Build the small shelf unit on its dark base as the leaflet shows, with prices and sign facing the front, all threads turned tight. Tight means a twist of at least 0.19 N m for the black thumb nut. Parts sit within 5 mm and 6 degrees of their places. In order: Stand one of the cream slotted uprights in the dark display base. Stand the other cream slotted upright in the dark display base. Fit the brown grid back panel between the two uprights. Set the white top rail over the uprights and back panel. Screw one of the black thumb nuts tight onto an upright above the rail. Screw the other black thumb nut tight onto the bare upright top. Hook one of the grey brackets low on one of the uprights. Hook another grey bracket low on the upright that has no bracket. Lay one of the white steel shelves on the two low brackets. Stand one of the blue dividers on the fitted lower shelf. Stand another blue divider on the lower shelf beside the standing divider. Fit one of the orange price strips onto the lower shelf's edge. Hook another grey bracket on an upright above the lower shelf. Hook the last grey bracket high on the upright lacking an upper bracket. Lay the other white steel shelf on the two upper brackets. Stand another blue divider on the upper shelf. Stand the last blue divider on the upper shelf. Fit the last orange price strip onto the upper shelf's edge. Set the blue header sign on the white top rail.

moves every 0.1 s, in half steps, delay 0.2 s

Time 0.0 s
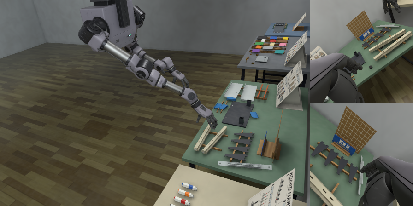C529 R559720564500600500587500451096t515488623i526605624m505606625r484606622l460602603e472622568 L528709676500600500413500549096t515512623i526395624m505394625r484394622l460398603e440630723

hold
R500500498
R503500492498502496500
R503502480497504492500
R504504468495506488500
R503502456491508481500
R504500444490508475500
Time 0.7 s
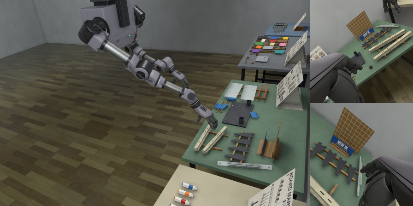C529 R560720562503600499586497450096t515488623i526605624m505606625r484606622l460602603e471623568 L528709676500600500413500549096t515512623i526395624m505394625r484394622l460398603e440630723

R496500436488508471500
R495492427486508467500
R485488427486506465500
R475482428487500463500
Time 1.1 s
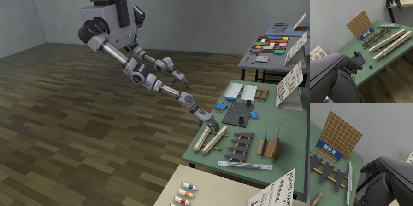C529 R561721550519598491581479446096t515488623i526605624m505606625r484606622l460602603e465629568 L528709676500600500413500549096t515512623i526395624m505394625r484394622l460398603e440630723

R465476429485496463500
R452470435486490465500
R440466446488486471500e411546512
R425464455488480475500e405540515
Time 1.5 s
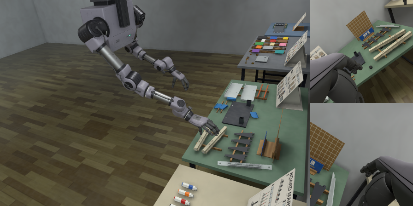C529 R557717535544588482572453449096t515488623i526605624m505606625r484606622l460602603e452639569 L528709676500600500413500549096t515512623i526395624m505394625r484394622l460398603e440630723

R416462468491476483500
R405464475492476493500
R395464485494476502500
R388466490495476510500
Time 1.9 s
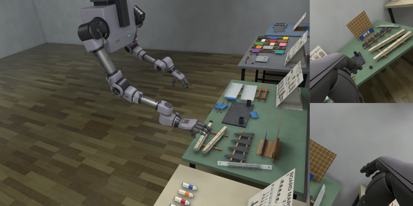C529 R543709525561577483569438463096t515488623i526605624m505606625r484606622l460602603e432648571 L528709676500600500413500549096t515512623i526395624m505394625r484394622l460398603e440630723

R384466494497480518500
R380464494498486524500
R380462494498492526500
R384458492496500528500
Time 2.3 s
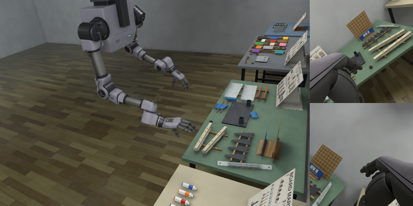C529 R520702523558581490578441478096t515488623i526605624m505606625r484606622l460602603e410651575 L528709676500600500413500549096t515512623i526395624m505394625r484394622l460398603e440630723

R388454490496506530500
R396450491496510528500
R403446489496514524500
R412444490494516522500
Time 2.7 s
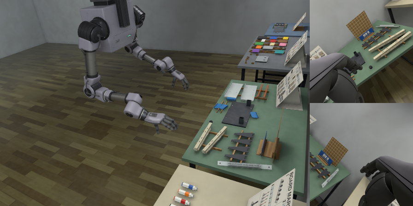C529 R494693521540591490589458480096t515488623i526605624m505606625r484606622l460602603e389649578 L528709676500600500413500549096t515512623i526395624m505394625r484394622l460398603e440630723

R424446491495518518500
R436450492495516514500
R448458492495514510500
R464466494496512506500
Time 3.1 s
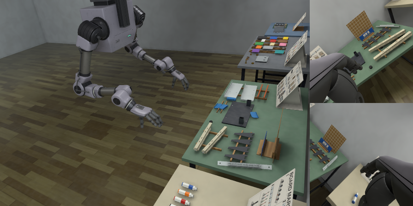C529 R475682519524596483591472471096t515488623i526605624m505606625r484606622l460602603e375644580 L528709676500600500413500549096t515512623i526395624m505394625r484394622l460398603e440630723

R476476496496510504500
R486488499
hold
hold
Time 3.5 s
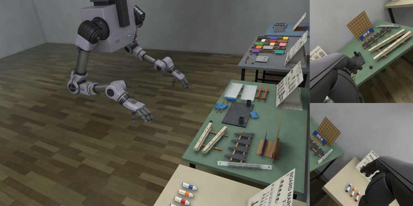C529 R466674518518596478590475463096t515488623i526605624m505606625r484606622l460602603e368641580 L528709676500600500413500549096t515512623i526395624m505394625r484394622l460398603e440630723

hold
hold
L494502500500492500500t500498501i500502501m500502500r500502500l500502501
L488506499500484500500t500495501i499505501m500506500r501506500l501504502
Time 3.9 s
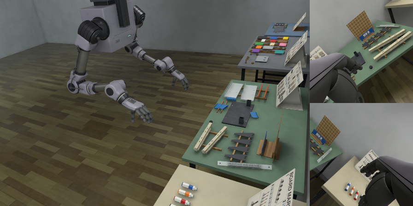C529 R465674518517596478589475463096t515488623i526605624m505606625r484606622l460602603e368641580 L528709676500600500413500549096t515512623i526395624m505394625r484394622l460398603e440630723

L480510497500476500500t500492501i499509501m500509500r501509500l501506503
L478512496500470500500t500490501i499510500m500510500r501510500l501506503
L480510497500472500500t500489500i499510500m500511500r501510500l501506503
L484508497500478500500t500489500i499509500m500511500r501510500l502507503
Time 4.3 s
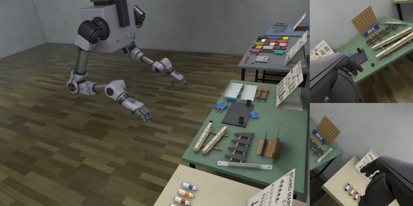C529 R465674518517596478589475463096t515488623i526605624m505606625r484606622l460602603e368641580 L525710676500600500407500537088t515505624i525403626m505401625r485401622l461403606e436631719

L490504499500488500500t500490500i499510500m500511500r501511500l502508502
Lt500490500i499510500m500511500r501511500l502509501
Lt500489500i499511500m500511500r501511500l502510500
Lt500497500i500501500m500501500r500505500
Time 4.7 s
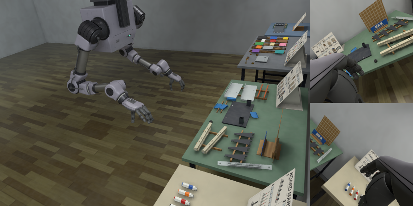C529 R465674518517596478589475463096t515488623i526605624m505606625r484606622l460602603e368641580 L522711675500600500403500524062t515492625i524415626m505415625r486415622l464413609e430633713

Lt501487498i500507499m500503499r500504500l501506500
Lt500501500i500503500m500503500l500502500
Lt500499500l501502500
Lt500494500i500504500m500502500 B500500499
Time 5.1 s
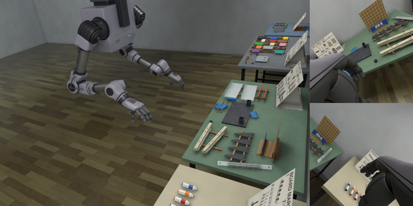C529 R465674518517596478589475463096t515488623i526605624m505606625r484606622l460602603e368641580 L522711676500600500403500525043t516480624i523424625m505422625r487423622l466422609e430633713

Lt500499500i500500499 B504501492
Li500499500 B512501480
B521502465
B529502451
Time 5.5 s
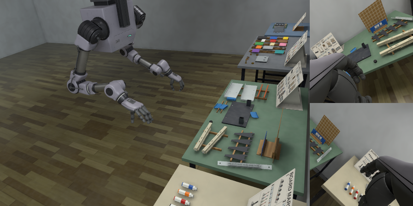C529 R464674517517596478589475461096t515488623i526605624m505606625r484606622l460602603e368641581 L523711674500600500403500526039t516479624i523426625m505425625r487424622l466424609e431633713

B535503439
B539503431
B541502427
B543502426
